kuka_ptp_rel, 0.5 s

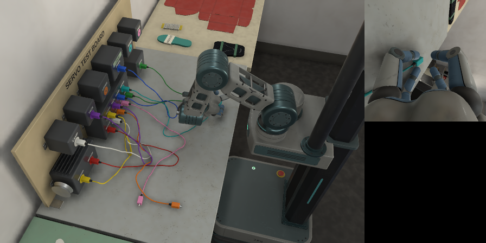R joints -76 67 50 123 57 29 147, 314 -60 854, -31 -79 -53, -79 -9 60, 43, tips 0 -31 158, 32 0 157, 0 31 157, -31 0 157. Torso joints 590. Base. Camera 223 992 1932, 15 -63 -76, -97 -24 1

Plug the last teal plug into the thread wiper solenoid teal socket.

PTP_REL {A1 0.32, A2 -0.34, A3 1.19, A4 -0.90, A5 -0.21, A6 0.31, A7 0.63}
GRIP(24.2)
SET_thumb({thumb_x 0.0, thumb_y 11.1, thumb_z -3.2})
SET_index({index_x -14.4, index_y 0.0, index_z -4.1})
SET_middle({middle_x 0.0, middle_y -13.7, middle_z -4.1})
SET_ring({ring_x 13.8, ring_y 0.0, ring_z -4.5})
